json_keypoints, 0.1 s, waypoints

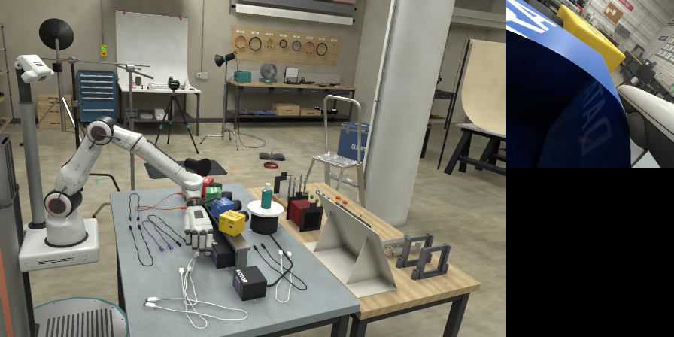R 571 -359 27, 0 -15 -99, -7 -99 15, 1, tips 23 51 153, 26 82 157, 9 64 90, -15 61 80, -32 60 72. Base. Camera 191 -1634 836, 38 87 -31, 92 -38 8
{"arm": {"points": [570.5, -341.0, 145.8, 571.2, -348.3, 25.6, 569.8, -368.8, 28.6], "thumb": [23.1, 50.9, 153.3], "index": [26.4, 81.6, 157.2], "middle": [9.2, 64.2, 89.7], "ring": [-14.6, 60.9, 79.8], "little": [-31.6, 59.5, 72.4]}, "base": [0.0, 0.0, 0.000]}

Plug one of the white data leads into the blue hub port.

{"arm": {"points": [572.6, -338.9, 145.6, 577.1, -346.8, 25.5, 575.9, -366.9, 28.5], "thumb": [29.5, 73.8, 142.4], "index": [30.9, 55.6, 140.1], "middle": [9.2, 64.3, 89.6], "ring": [-14.7, 61.0, 80.0], "little": [-30.4, 59.0, 72.5]}, "base": [0.6, -0.1, 0.000]}
